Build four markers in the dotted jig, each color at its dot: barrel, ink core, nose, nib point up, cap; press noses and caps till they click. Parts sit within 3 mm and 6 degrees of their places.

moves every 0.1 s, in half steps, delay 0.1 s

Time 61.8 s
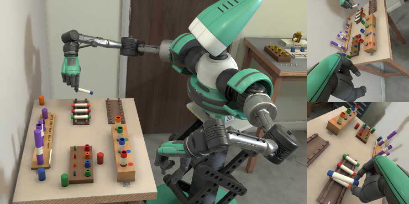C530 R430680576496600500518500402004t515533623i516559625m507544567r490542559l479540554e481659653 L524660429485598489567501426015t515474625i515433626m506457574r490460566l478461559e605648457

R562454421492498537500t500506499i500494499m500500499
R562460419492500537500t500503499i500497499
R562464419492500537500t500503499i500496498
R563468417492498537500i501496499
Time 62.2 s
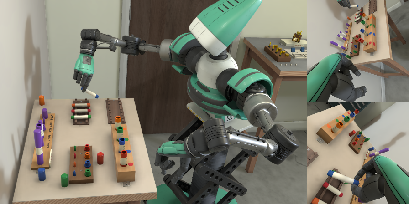C530 R440672561473596495518500402003t515533624i516559625m507544566r490542559l479540554e481659655 L524660429486598488567501426015t515474625i515433626m506457574r490460566l478461559e605648457

R563470415492498537500e489492475
R565474412492500539500m500500501e486490465
R565476412492500539500
R565480412492498537500t501504499
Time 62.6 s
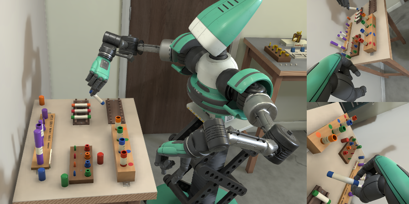C530 R452666544448585490519500402003t515533624i516559625m507544566r490542559l479540554e479657649 L524660429486598488567501426015t515474625i515433626m506457574r490460566l478461559e605648457

R563482415492498537500i500497499
R563486415492500539500t501505499i500496498
R563488413492500539500
R563488413492498539500
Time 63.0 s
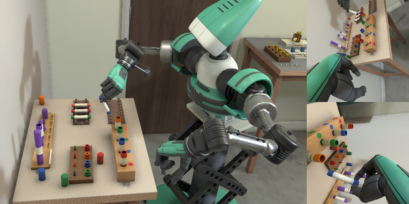C530 R466662524426565485519500402003t515534624i516559625m507544567r490542559l479540554e475656630 L524660429486598488567501426015t515474625i515433626m506457574r490460566l478461559e605648457

R563490413492498539500t501506499i501494499m500500499e502492405
R563494413492500539500t501507498i501493498m500500498r499501499l500501499e507490403
R561498413492500537500i501492498m500500497r499501498l500501498e515492402
R556502421492498535500t501509497i502491497e520496411
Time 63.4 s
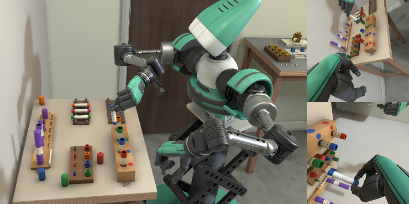C530 R477660508413546483520500402003t516534624i516559625m507544566r490542558l478541553e476655615 L524660429486598488567501426015t515474625i515433626m506457574r490460566l478461559e605648457

R547504434493498529500t501510497i502490497m500501498r500501498e522498427
R535508452494500523500
R523510467496500517500t501508498i501492497l500500499
R510512485t500504499i500496498
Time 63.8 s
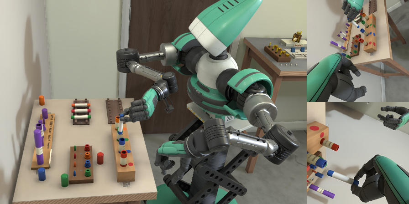C530 R486660495406527481520500402003t516534624i517558625m507545563r490543556l478541552e481655600 L524660429485598488567501426015t515474625i515433626m506457574r490460566l478461559e605648457

R504508496t500503499i500497499m500499501r500499501l501500501
Rm500499502r500499502
Rm500499503l501499502
Rr500499502
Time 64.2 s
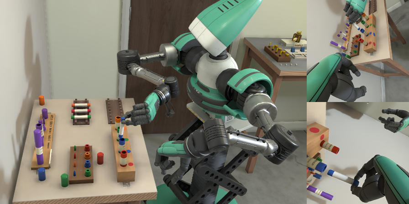C530 R487661494405525480520499402003t515534624i516559625m507544566r490542558l479541553e482655597 L524660429485598488567501426015t515474625i515433626m506457574r490460566l478461559e605648457

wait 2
R504500502500500498500
R508500501500500496500
R508506501
R504512502
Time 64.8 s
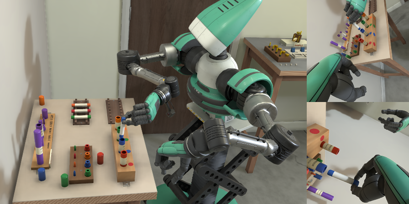C530 R487662494406527480520499402003t515534624i516559625m507544566r490541559l479540553e482656597 L524660429485598488567501426015t515474625i515433626m506457574r490460566l478461559e605648457

R500514502
R498512500
R500510500
R500510500
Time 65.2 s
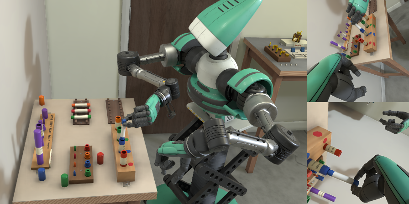C530 R488664494406527480520499402003t515534624i516559625m507544566r490541559l479540553e482657597 L524660429485598488567501426015t515474625i515433626m506457574r490460566l478461559e605648457

hold
hold
hold
R496516500501500494500
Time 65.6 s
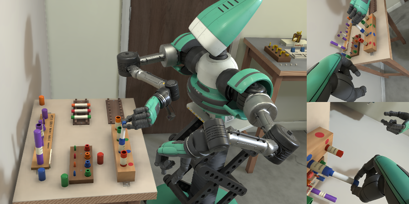C530 R488666494406527480520499402003t515534624i516559625m507544566r490541559l479540553e482658598 L524660429485598488567501426015t515474625i515433626m506457574r490460566l478461559e605648457

R492536501501500488500
R492558501
R496564500500500496500e501526508
R500556500e500520504
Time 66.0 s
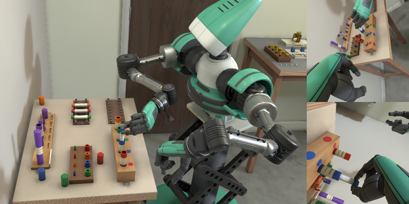C530 R487674494407532480520498402003t515534624i516559625m507544566r490541559l479540553e482661599 L524660429485598488567501426015t515474625i515433626m506457574r490460566l478461559e605648457

R502536500
R502518502
hold
hold
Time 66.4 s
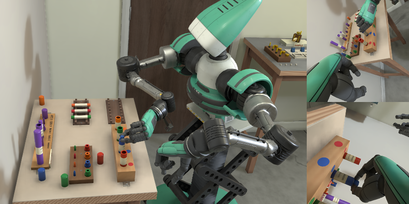C530 R487681494407532480520498402003t515534624i516559625m507544566r490541559l479540553e482665599 L524660429485598488567501426015t515474625i515433626m506457574r490460566l478461559e605649457

hold
R500498500t501503500i500497499l500500501
Rt500501500i500499500l500500501
R500496500t500499500i500501500l500500499
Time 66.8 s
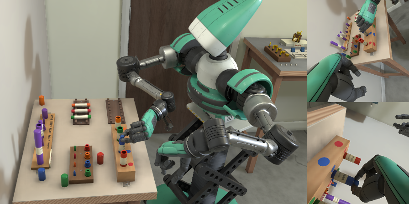C530 R487681494408533480520498402003t515534624i516559625m507544566r490541559l479540554e482665599 L524660429485598488567501426015t515474625i515433626m506457574r490460566l478461559e605649457

R500494500l500500499
R500488500t500498500i500502500
R498484502500500498500t500501500i500499500
R488482515501500492500t500498500i500503500
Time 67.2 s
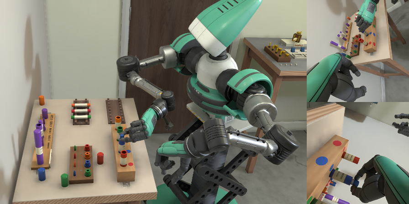C530 R487679494408533480520498402006t515532624i516561625m507544566r490541559l478540553e482664599 L524660429485598488567501426015t515474625i515433626m506457574r490460566l478461559e604649457

R473482533504500483500t500496500i499506500m500500502r500500502l500500502
R460484553505500473500t500495500m500499505r500499504
R449488566506500467500t500496500r500499505l501498503e477488581
R442492575506500463500m499500505r500499504l501498503e480486593
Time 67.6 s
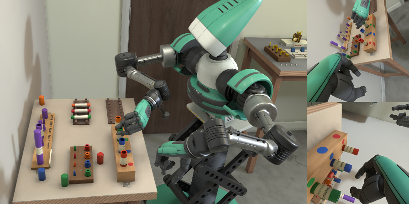C530 R479677504414548482520498402012t515528624i515567625m507543571r490540563l478540555e478662611 L524660429485598489567501426015t515474625i515433626m506457574r490460566l478461559e604649457

R438494579508500463500m499500502l501499503
R436496581508500461500m500500502r500500502
R436498581508500459500m500500502
R434500580508502459500l500500501
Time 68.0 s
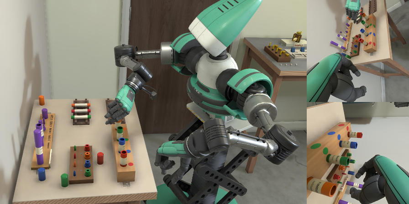C530 R469677518428568484520498402013t515527624i515567625m506543573r490540566l479539558e476661626 L524660429485598489567501426015t515474625i515433626m506457574r490460566l478461559e605648457

R434504580510500461500l500500501
R434506580510500461500l500500501
R436508581508500459500
R436510581508502459500
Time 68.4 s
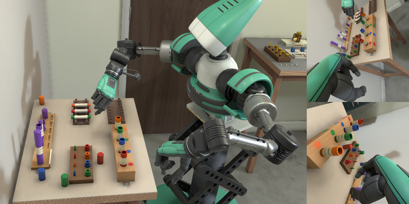C530 R456678534449586489519499402014t515527624i515567625m506543574r490540566l479539559e477659642 L524660429485598489567501426015t515474625i515433626m506457574r490460566l478461559e605648457

R436510579510500459500e510494535
R436514577510500459500e506494521
R436516577508500461500
R436522579508500461500
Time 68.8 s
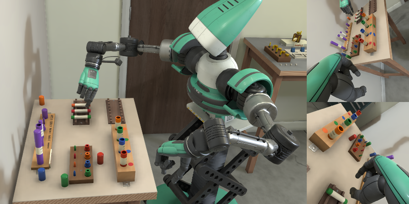C530 R443681551476597494519499402014t515527624i515567625m506543574r490540566l479539559e479659649 L524660429485598488567501426015t515474625i515433626m506457574r490460566l478461559e605648457

R436524577508500461500
R436530575510500461500
R440536573510500461500
R448540562508500465500
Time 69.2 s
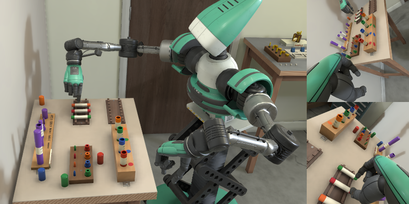C530 R431687566503600500519500402014t515527624i515567625m506543574r490540566l479539559e479660648 L524660429485598488567501426015t515474625i515433626m506457574r490460566l478461559e605648457

R459542547507500471500
R475540529506500479500
R486534516504502485500
R495520507503502492500
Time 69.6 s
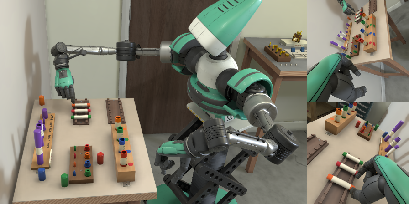C530 R425696575524597504519500402014t515527624i515567625m506543574r490540566l479539559e477661637 L524660429485598488567501426015t515474625i515433626m506457574r490460566l478461559e605648457

R498508502
hold
hold
R500512500
R500524500t500501501i500497500
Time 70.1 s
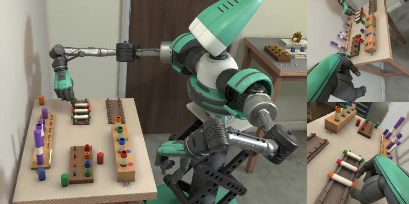C530 R425697575525597505518500402014t515527624i515567625m506543574r490540566l479539559e476661636 L524660429485598488567501426015t515474625i515433626m506457574r490460566l478461559e605648457

R500528500t500501500
R500520500t501506499i501493498m500500498r500500498l500501499
Rt500501500i500499500m500501500r499500500l500500501
Rt500504499i500496499m500500499r500500499l501500500
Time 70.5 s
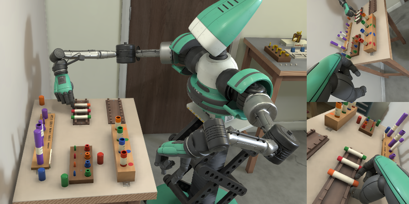C530 R424702575525597505518500402008t515530624i516562625m506543573r490540565l479539559e477663636 L524660429485598488567501426015t515474625i515433626m506457574r490460566l478461559e605648457

Rt499499501i499502501m500500501r500500501l500500501
Rt500503500i500497500
Ri500497501
Rt500504500
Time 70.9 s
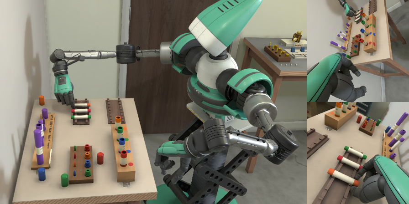C530 R425702575525597505518500402007t515531624i515562625m506543574r490540566l478539560e477663636 L524660429485598488567501426015t515474625i515433626m506457574r490460566l478461559e605648457

Rt500504500i501495500
Ri501493499
Rt500502499i501494498
Rt501507498i502491497m500500497r500500497l501500497
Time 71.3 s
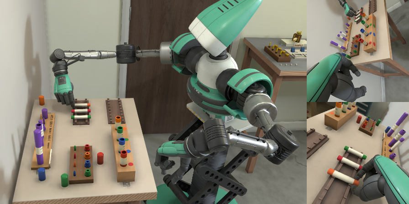C530 R424702575525597505518500402003t515533625i516559626m506543574r490540566l478539560e477663636 L524660429485598488567501426015t515474625i515433626m506457574r490460566l478461559e605648457

Rt501508497i501492497
R502498502t501508498i501494498m500500497r500500497
R502494502t500506499i500495499m500500497r500500497l501500498
R500486500m500500497l500500498
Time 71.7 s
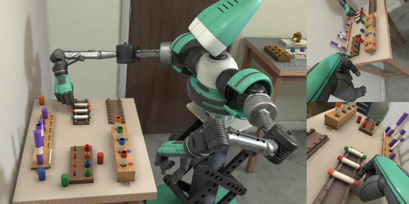C530 R425702576525597505518500402003t515534624i516558626m506544571r490540563l479539556e477663636 L524660429485598488567501426015t515474625i515433626m506457574r490460566l478461559e605648457

R500474500m500500497r500501497l500501498
R502464500500500504500m500500497e499482510
R504458500499500512500e501482528
R510454495498502522500
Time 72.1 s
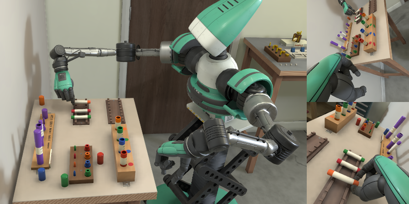C530 R425696575523597505518501402003t515533625i516558626m506544567r490541560l479540555e477661637 L524660429485598489567501426015t515474625i515433626m506457574r490460566l478461559e605648457

R517446490499504528500
R526440483498504532500
R536438476498504534500
R543442469496504537500
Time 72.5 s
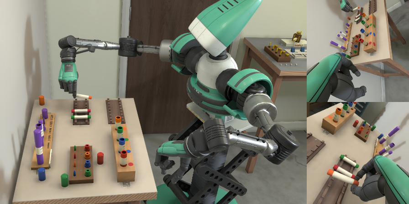C530 R429684572500600503515503401003t515533625i516558626m506544567r490541560l479540554e479658650 L524660429485598489567501426015t515474625i515433626m506457574r490460566l478461559e605648457

R548446465496504539500
R550452462496504539500
R554456458498504538500
R555462456498504538500e506482515
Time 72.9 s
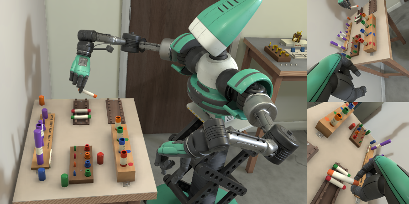C530 R436675566476597501511504401003t515533625i516558626m506544567r490541560l479540554e481656655 L524660429485598489567501426015t515474625i515433626m506457574r490460566l478461559e605648457

R557466455498504538500
R557470455496504539500
R557472453496504537500
R559476453498504536500
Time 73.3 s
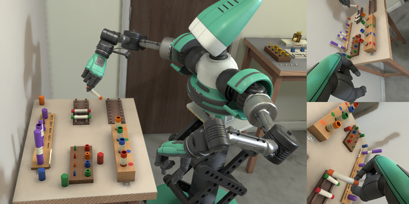C530 R447668557450587501507505400003t515533625i516558626m506544567r490541560l479540554e481653657 L524660429485598488567501426015t515474625i515433626m506457574r490460566l478461559e605648457

R559478453498504538500
R559482451498504538500t502506498
R559484451498504538500
R559486451498506540500
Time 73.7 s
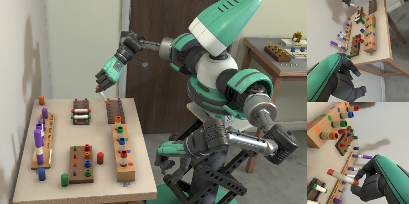C530 R458663547429571501503504400003t515534624i516558626m506544567r490541560l479540554e479652651 L524660429486598488567501426015t515474625i515433626m506457574r490460566l478461559e605648457

R559488451498506540500e482488428
R559490449498504538500
R559494449498504538500t500505498
R555498454498504536500
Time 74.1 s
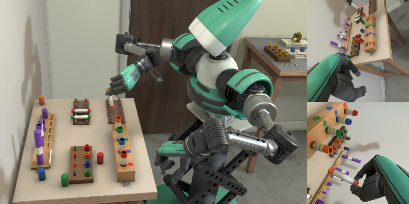C530 R469660537413549503498503400003t516534624i516558626m506544567r490541560l479540554e476650636 L524660429486598488567501426015t515474625i515433626m506457574r490460566l478461559e605648457

R550502458498504532500
R539506468499502526500
R528510479498502520500
R515512488499502512500
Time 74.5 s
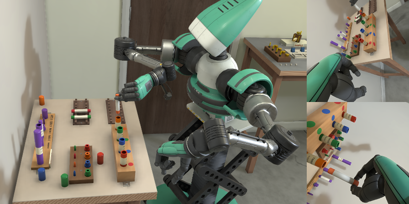C530 R479660529404529505495500400003t516533624i516558626m506544567r490541560l479540554e475649620 L524660429485598488567501426015t515474625i515433626m506457574r490460566l478461559e605648457

R506510495
R500504500500500502500
hold
R500500500
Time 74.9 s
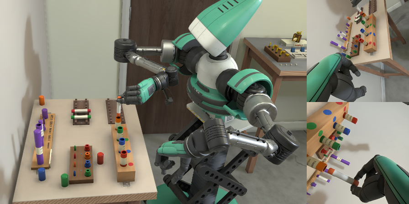C530 R480661528403525505495500400003t516533624i516558626m506544567r490541560l479540554e476650616 L524660429485598488567501426015t515474625i515433626m506457574r490460566l478461559e605648457

hold
hold
R500506502
R500512502
R500514502
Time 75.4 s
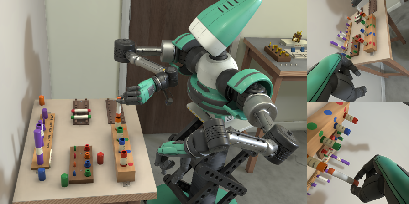C530 R480662528403525505495500400003t516533624i516558626m506544567r490541560l479540554e476650616 L524660429485598488567501426015t515474625i515433626m506457574r490460566l478461559e605648457

R500512500
R500512500
R500510500
Re500496500
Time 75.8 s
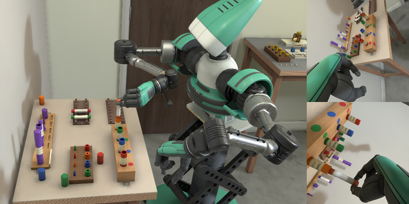C530 R480665528403525505495500400003t516533624i516558626m506544567r490541560l479540554e476652616 L524660429485598488567501426015t515474625i515433626m506457574r490460566l478461559e605648457

R500502502
hold
hold
R502516500502500500500
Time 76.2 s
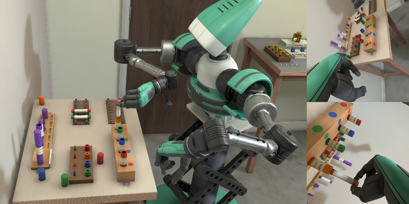C530 R480666528403525505495500400003t516533624i516558626m506544567r490541560l479540554e476651616 L524660429485598488567501426015t515474625i515433626m506457574r490460566l478461559e605649457

R502538498
R500558498
R500568500
R500556502
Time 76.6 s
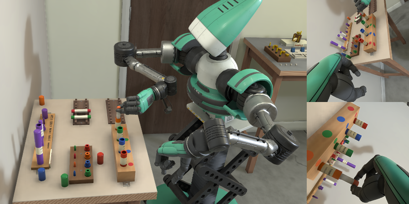C530 R480674528403525505495501400003t516533624i516558626m506544567r490541560l479540554e476654616 L524660429485598488567501426015t515474625i515433626m506457574r490460566l478461559e605649457

R500536502e502510500
R500516500
hold
hold
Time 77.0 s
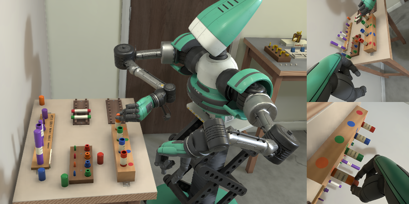C530 R480681528403525505495501400003t516533624i516558626m506544567r490541560l479540554e476657616 L524660429485598488567501426015t515474625i515433626m506457574r490460566l478461559e605648457

hold
Rt500504499i501496498
R500498502t500501500i500499500
R500496502t500499500i500501500
R500494500t500499500i500501500
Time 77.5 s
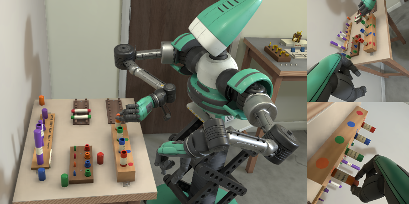C530 R480681528403525505495501400003t516533624i516558626m506544567r490541560l479540554e476657616 L524660429485598488567501426015t515474625i515433626m506457574r490460566l478461559e605648457

R500488500t500498500i500502500
R500484500t500501500i499500500
R493482507501498492500t500498500i499503500
R481482514502498482500t500494500i499508499m500500502r500500502l500500502
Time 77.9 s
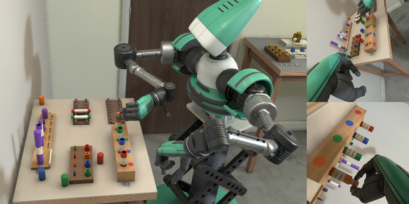C530 R480679528403525505495501400006t515531624i516560626m506544567r490541560l479540554e476657616 L524660429485598488567501426015t515474625i515433626m506457574r490460566l478461559e605648457

R466484524501498474500t500493500m500501504l500499503
R457488529501498470500t500496500i500505500
R451492534502496466500t500499500m500501503r500500502l500499503
R449496534502496462500t500501500m500500502r500500502
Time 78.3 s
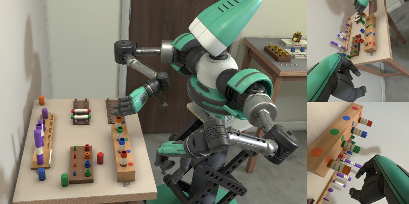C530 R473676533410543504497503400016t515526624i515568625m507544570r490541562l478539557e475655630 L524660429485598489567501426015t515474625i515433626m506457574r490460566l478461559e605648457

R448496536502496462500m500500502r500500502
R448498536502496462500r500500502e512486571
R446500536502496462500m500500502l501500501
R445500534502496460500r500500502
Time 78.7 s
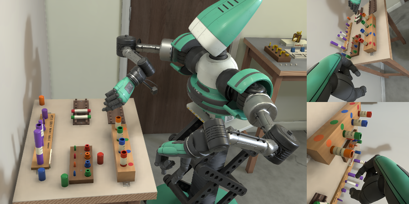C530 R464677539422563503501505400015t515526624i515568626m507544572r490541564l478539559e477654642 L524660429485598489567501426015t515474625i515433626m506457574r490460566l478461559e605648457

R445504534502496460500r500499501
R445506534502496460500m500499501
R446508536502496462500
R446508536502496462500
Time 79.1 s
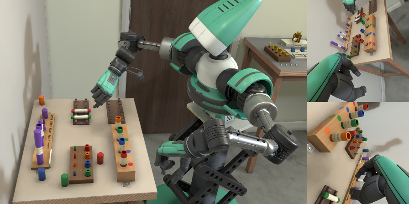C530 R453678546442582502505506400015t515526624i515568626m507544574r490540566l479539560e479653651 L524660429485598489567501426015t515474625i515433626m506457574r490460566l478461559e605648457

R447510534502496462500
R447514534502496460500
R447518532502496460500
R447518532502496462500
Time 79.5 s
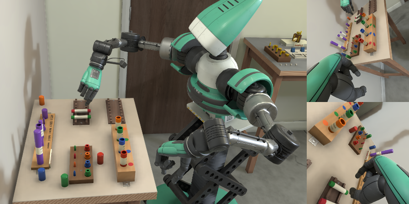C530 R443681553467594502510506401014t515526624i515568626m507543574r490540566l479539560e480654652 L524660429485598488567501426015t515474625i515433626m506457574r490460566l478461559e605648457

R449522532502496462500
R451526532502496462500
R453532527502496462500
R456538525502496464500
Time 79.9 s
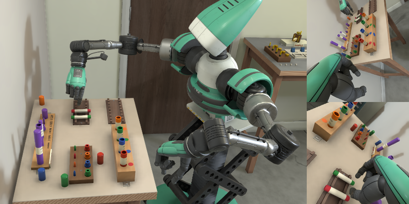C530 R434686559494600503514504401014t515526624i515567626m507543574r490540566l479539560e478656647 L524660429485598488567501426015t515474625i515433626m506457574r490460566l478461559e605648457

R466540520502496466500
R475538515503496472500
R485530508502498480500
R492524505502500486500
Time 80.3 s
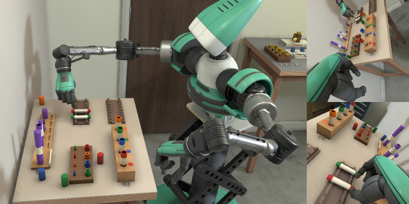C530 R427694563518598504518501402014t515526624i515567626m507543574r490540566l479539560e476658635 L524660429485598488567501426015t515474625i515433626m506457574r490460566l478461559e605648457

R498512502501500492500
hold
hold
hold
